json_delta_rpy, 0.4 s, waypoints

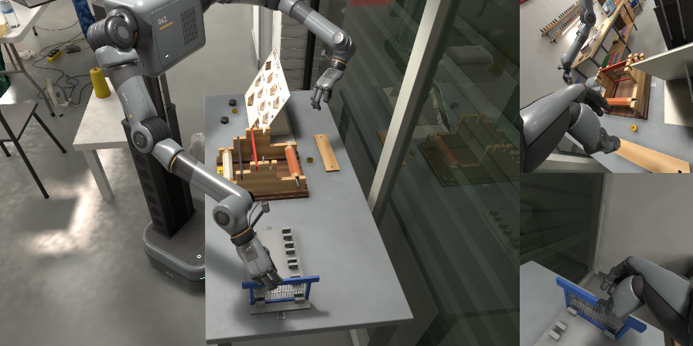R 717 -388 166, 34 26 -90, 70 -71 6, 17, tips 17 31 122, 25 65 124, 6 65 124, -13 40 66. L 516 327 247, 7 -9 -99, 16 98 -8, 52, tips 17 -12 124, 27 -81 125, 6 -81 125, -13 -40 66. Base. Camera 973 -886 1105, -37 61 -70, 85 52 0

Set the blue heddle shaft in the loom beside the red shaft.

{"right": {"position": {"x": 11.2, "y": 9.1, "z": -33.6}, "rotation": {"roll": -0.1, "pitch": 0.0, "yaw": 0.0}, "grip": 0.23, "thumb": {"thumb_x": -0.3, "thumb_y": -4.4, "thumb_z": 1.1}, "index": {"index_x": 0.0, "index_y": 1.0, "index_z": 1.1}, "middle": {"middle_x": 0.0, "middle_y": 0.9, "middle_z": 1.0}, "ring": {"ring_x": 0.0, "ring_y": 0.0, "ring_z": 1.3}}, "left": {"position": {"x": 0.3, "y": 0.2, "z": -0.3}, "thumb": {"thumb_x": -0.1, "thumb_y": -0.1, "thumb_z": 0.0}, "index": {"index_x": 0.0, "index_y": -0.2, "index_z": 0.0}, "middle": {"middle_x": 0.0, "middle_y": 0.1, "middle_z": 0.0}, "ring": {"ring_x": -0.3, "ring_y": 0.0, "ring_z": -0.6}}}
